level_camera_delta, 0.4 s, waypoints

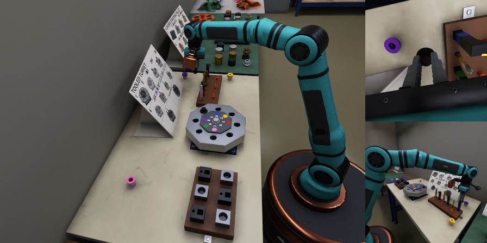R 23 684 1155, 0 100 0, 98 0 -17, 18. Camera 1573, -5 69 72, 100 7 0

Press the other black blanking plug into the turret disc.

R520411411500486499491
